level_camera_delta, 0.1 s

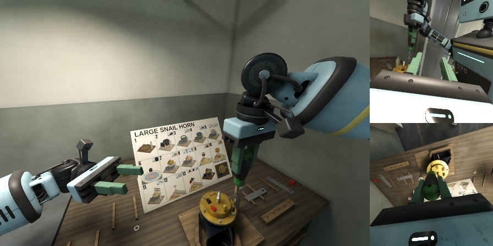R 141 208 266, -1 100 0, -91 -1 -41, 32. L -124 221 236, 93 -20 -30, -30 0 -95, 46. Base. Camera 469, 0 34 94, 100 0 0

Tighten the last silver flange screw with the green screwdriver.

R500505500500500500468 L500500500 B500500500
